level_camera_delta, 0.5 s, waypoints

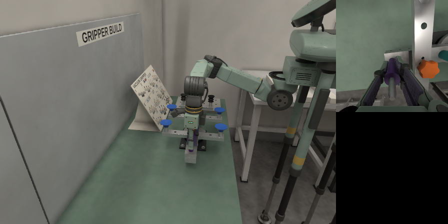R 89 510 728, -1 100 0, 30 0 95, 18. Base. Camera 644, -1 45 89, 100 1 0

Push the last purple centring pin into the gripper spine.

R500504500500500499482 B500500500
